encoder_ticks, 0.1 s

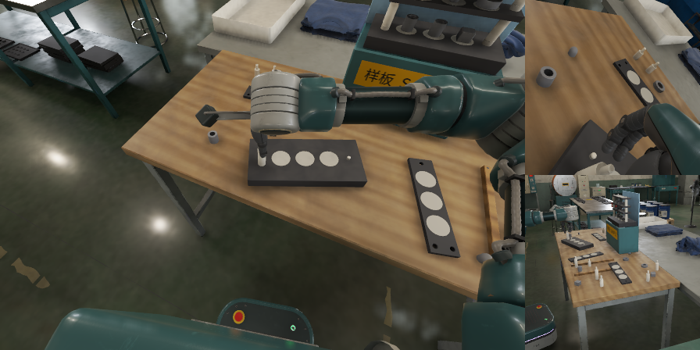R joints 94 24 -94 119 56 -82 85, 468 72 103, -1 -2 -100, 97 25 -1, 32, tips 15 23 124, 24 69 125, 6 69 125, -10 40 60, -22 40 55. Torso joints 616. Base. Camera 123 10 505, 54 9 -84, 17 -99 0
3122,2319,982,3406,2685,1109,3009,32,15,23,124,24,69,125,6,69,125,-10,40,60,-22,40,55,616,0,0,2048

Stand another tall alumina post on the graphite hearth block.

3172,2367,1014,3435,2754,1097,2981,32,15,22,124,24,70,126,6,70,125,-10,40,64,-21,39,58,616,0,0,2048
